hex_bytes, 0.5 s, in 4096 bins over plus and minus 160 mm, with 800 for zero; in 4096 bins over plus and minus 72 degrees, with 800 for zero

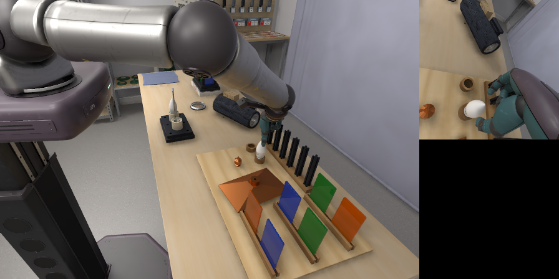R 196 461 687, 0 100 0, 18 0 98, 30, tips 15 16 125, 15 77 125, 7 44 74, -10 41 66, -21 39 60. Base. Camera 578, 0 56 83, 100 -1 0

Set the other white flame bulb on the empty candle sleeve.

7F980899580180180FAF4800800800800800800800800800800800800800800800800800800
